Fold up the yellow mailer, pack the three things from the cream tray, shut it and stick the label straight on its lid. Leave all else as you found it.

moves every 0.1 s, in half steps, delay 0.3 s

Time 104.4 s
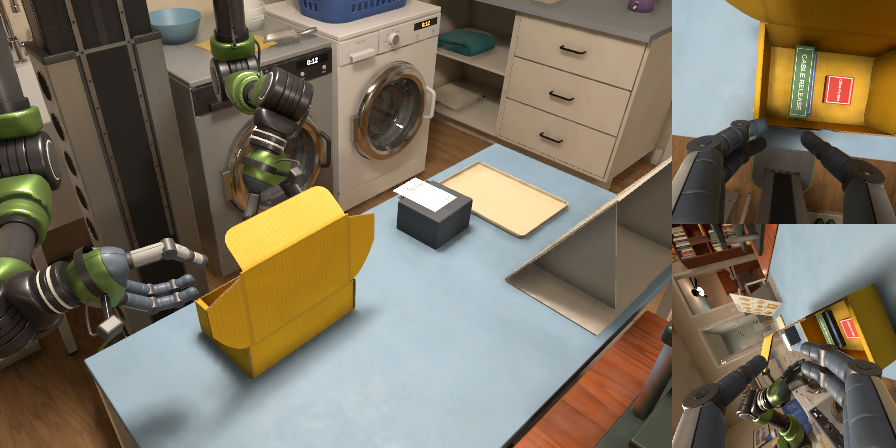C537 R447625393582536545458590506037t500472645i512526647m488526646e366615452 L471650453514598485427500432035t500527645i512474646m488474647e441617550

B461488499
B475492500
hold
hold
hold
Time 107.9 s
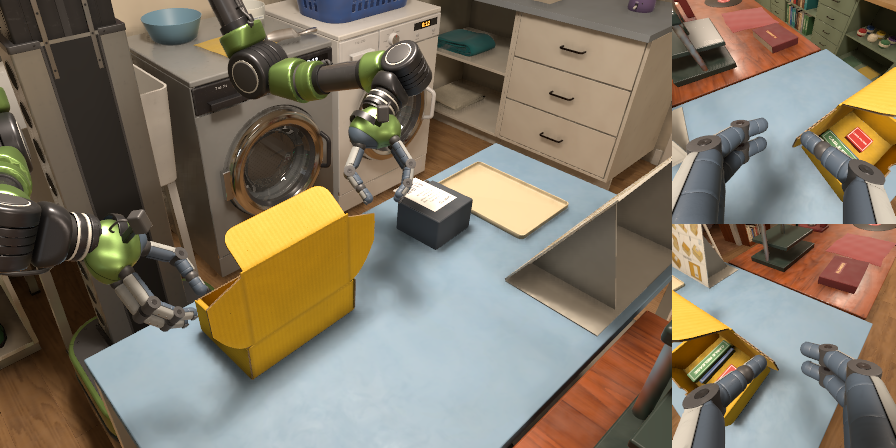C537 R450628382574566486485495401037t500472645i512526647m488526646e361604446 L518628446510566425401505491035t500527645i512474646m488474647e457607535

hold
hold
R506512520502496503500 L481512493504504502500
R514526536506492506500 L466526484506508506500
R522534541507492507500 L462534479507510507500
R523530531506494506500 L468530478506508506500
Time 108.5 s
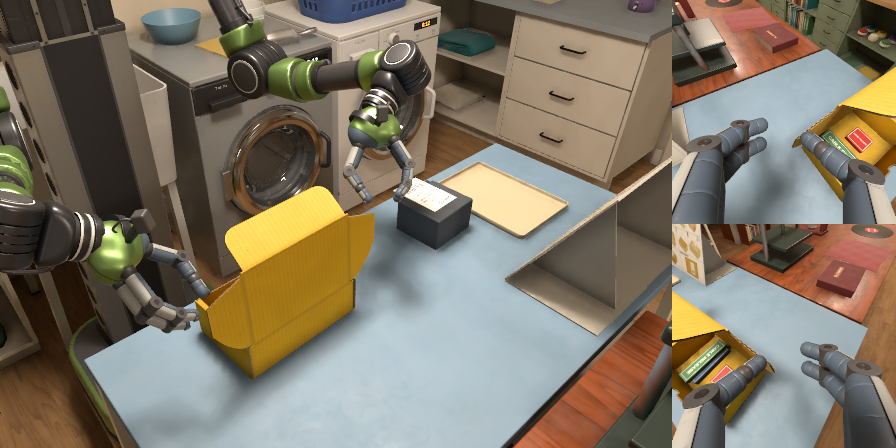C537 R450628382574566485485495401037t500472645i512526647m488526646e361604446 L517628446510566426401505491035t500527645i512474646m488474647e457607535

R524526525506494506500 L476526478505506504500
R522524522 L477524479505504504500
R516516516504496502500 L482516488
L489506495501502502500
R499500503501500502500
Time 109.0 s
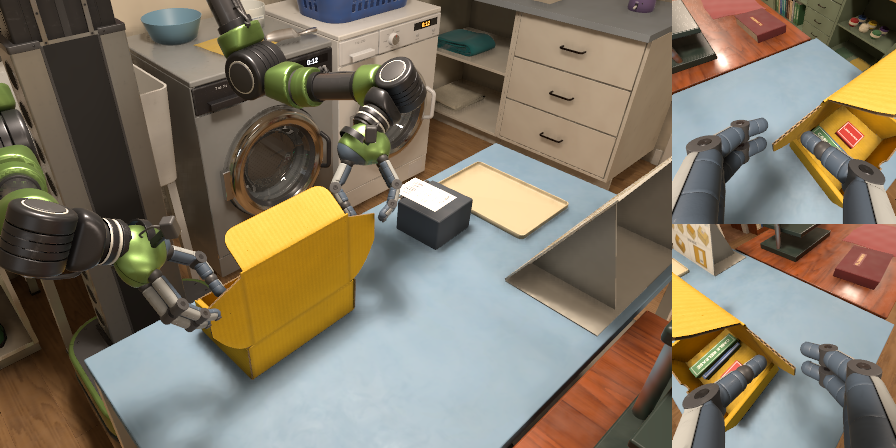C537 R455635389571570493491499400037t500472645i512526647m488526646e363604447 L511635441503570428400501497036t500527645i512474646m488474647e457606532

Rt500504500i500496500m500496500 L498498501t500496500i500504500m500504500
Rt500505500i500495500 Li500505500m500505500
Rt500505500i500495500m500496500 Lt500496500m500505500
Rt500505500i500495500m500495500 Lt500496500i500505500m500505500
Rt500505500i500495500m500495500 Lt500496500i500505500m500505500
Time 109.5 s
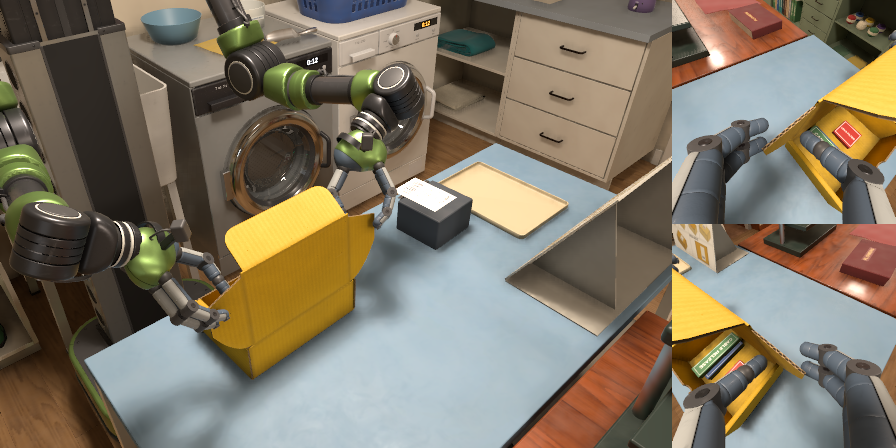C537 R456637391570571494491500400033t500474645i512524647m488525646e365603447 L509637440501571429400500498032t500525645i512476646m488475647e457606531

Rt500505500i500495500m500495500 Lt500496500m500505500
Rt500505500i500495500m500495500 Lt500496500i500505500m500506500
Rt500505500i500495500m500495500 Lt500496500i500505500m500506499
Rt500502500i500495500m500499500 Lt500496500i500505500m500501499
Rt500499500i500495500m500501500 Lt500501500i500505500
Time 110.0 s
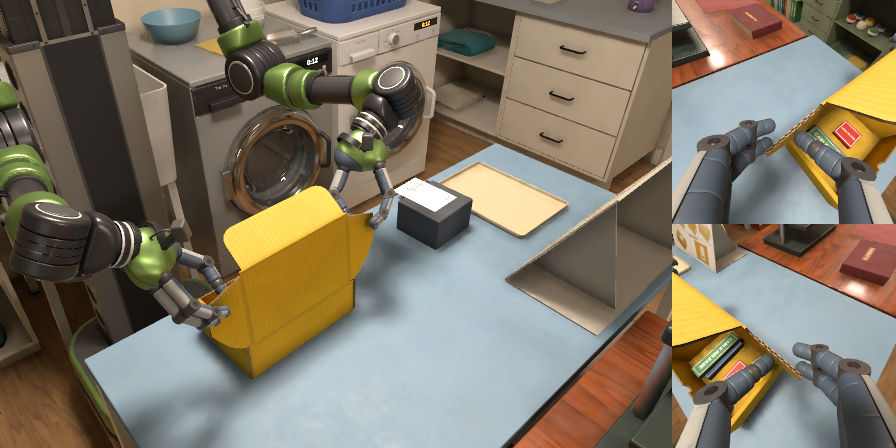C537 R456637391570571494491500400019t500482645i512517647m488519647e365603447 L509637440501571429400500498020t500519645i512483646m488482647e457606531

Ri500495500 Li500505500
Ri500495500 Li500505500
Ri500495500 Li500505500
Ri500495500 Li500505500
Rt500510496i500494497m500492497 Lt500495498i500503498m500503499
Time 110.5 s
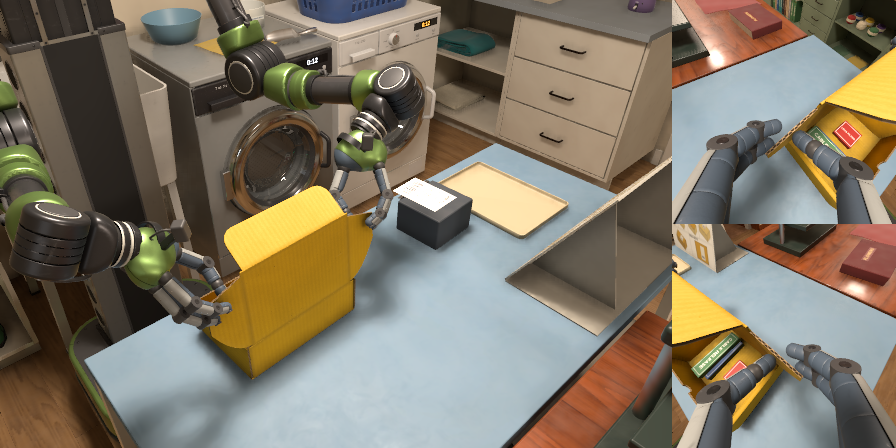C537 R456637391570571494491500400015t500483646i512510647m488519647e365603447 L509637440501571429400500498015t500518645i512490647m488483646e457606531

Rt500519491i500488493m500484494 Lt500488495i500507496m500509497
Rt500521490i500487492m500482493 Lt500489496
Ri500488494m500482493 L498498504
Rt500518491i500487493m500483493 Lt500492498i500505498m500509497
R495496503499504498500 L496498505500496500500t500490496i500507497m500511496
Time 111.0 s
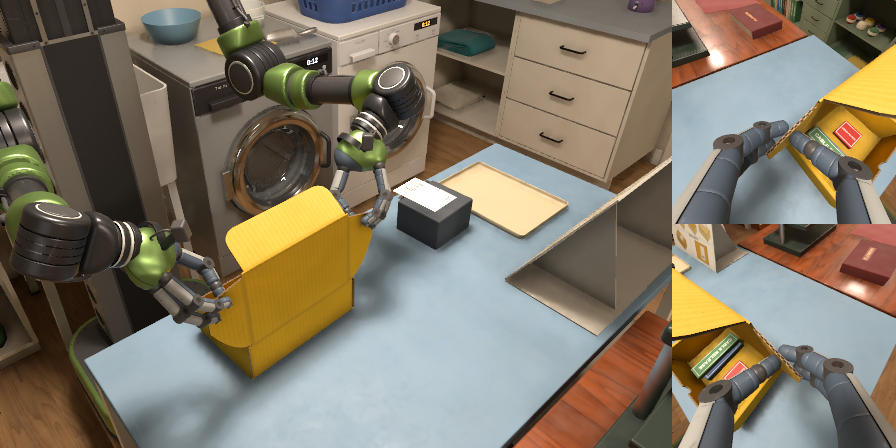C537 R456637391570571494491500400002t500489643i512502644m488515646e365603447 L509637440501571429400500498005t500513643i512497644m488485646e457606531

R493496504499508498500i500487493 L494498506500492500500t500488495i500508496m500513495
R493498507500514500500 L490498507500486500500t500486493i500510495m500514494
R494498509500516500500 L490498507500484500500t500484492i500511494m500515494
R493498512500520500500 L488498508500480500500t500483491i500512493m500515493
R491500516500522500500 L487500509500478500500t500482491i500513493m500517493
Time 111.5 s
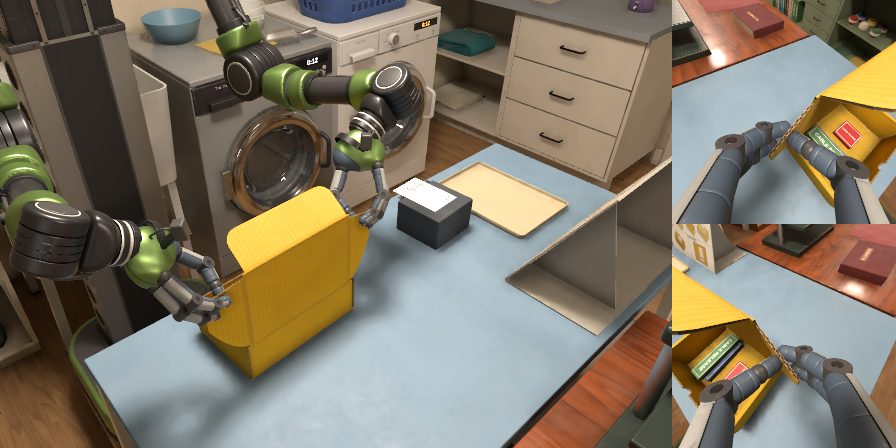C537 R456637391571570492489500401000t500490643i512502644m488512645e364604448 L508637440503571429400500496001t500512643i512499644m488487645e456607532

R491498518500524500500 L482498509500476500500
R491498523500526500500 L478498510500474500500m500516493
R493498526500528500500 L475498509500472500500
R497500528499530498500t500517492i500486492 L473500506499470498500
R502500532498534497500 L467500501496466498500t500484492i500515492m500516493
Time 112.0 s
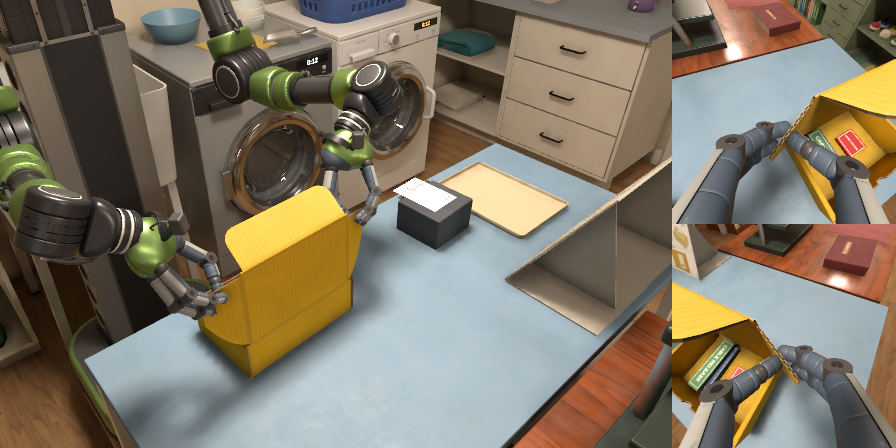C537 R454637394568571481474500403000t500490642i512502644m488513645e360608455 L506637442514571431402500480000t500511642i512499644m488488645e449610536

R506502537496538493500i500484491 L462502497493464497500
R511502541494540492500 L458502494492460496500
R512502540494540492500t500514493i500481490m500487495 L458504492492460496500i500518490m500512495
R514504536496540493500 L463504488492460496500m500510496
R516504531497540492500t500515493i500479489m500491497 L468504485492460496500
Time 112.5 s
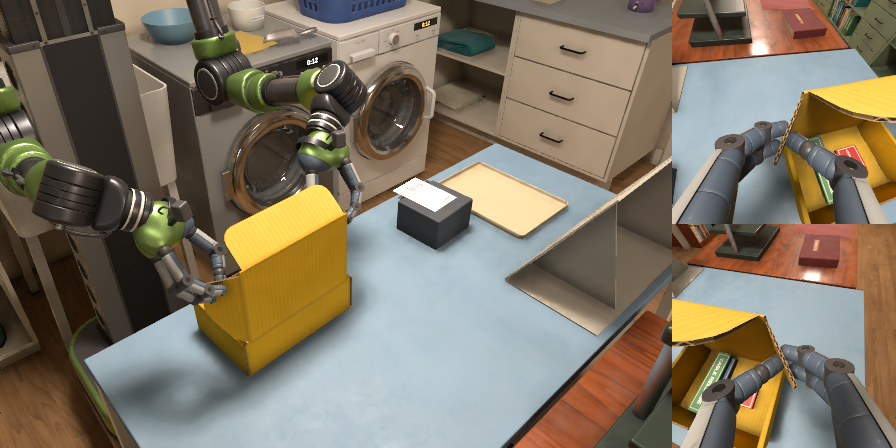C537 R454637399562569463450499414000t500492642i512504645m488510644e354613466 L500637443532569435410500456000t500509642i512497644m488492644e437615543

R518504527497540492500 L471504486492460496500i500521488m500507497
R518506527497540492500t500516492i500478488m500494498 L472506483492460498500
R519506528497540492500 L472506483492460498500
R521506527497538492500 L472506483492462498500i500523487m500505498
R516504521497524495500i500476487m500495498 L478504486494476499500
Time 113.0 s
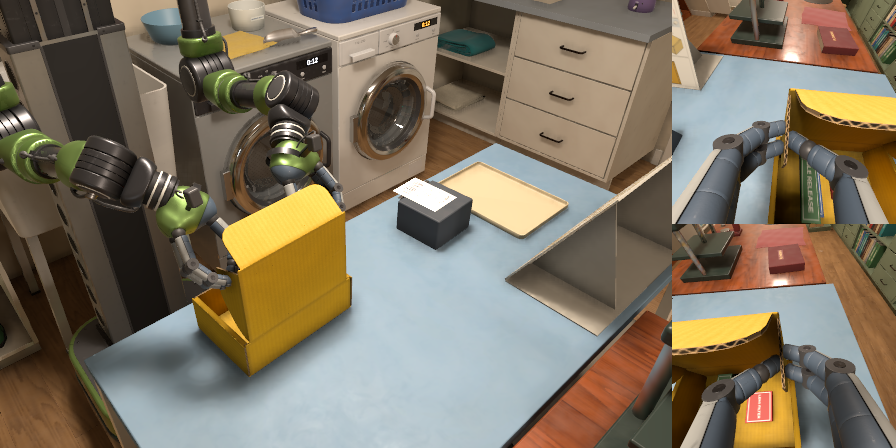C537 R457637405551565443425501434000t500491643i512505645m488506644e348616477 L494637441554564446429500429000t500510642i512495645m488495643e426617551

R509502513499510498500 L486502490497490499500
R506502508
Lt500485493i500525486m500503499
R503502508i500475485m500496498
hold
